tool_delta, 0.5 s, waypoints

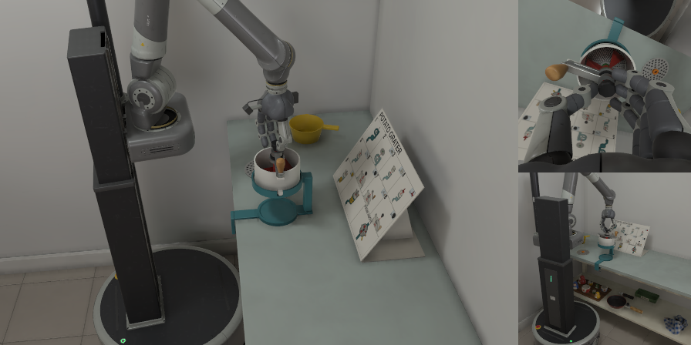R 23 934 1407, 0 100 0, -38 -1 92, 28, tips 0 -22 174, 30 20 176, 0 28 179, -30 22 177. Base. Camera 1212, -2 60 80, 100 3 0

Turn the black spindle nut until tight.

R504501500500500597483t500527488i500486496m500475492r500485496
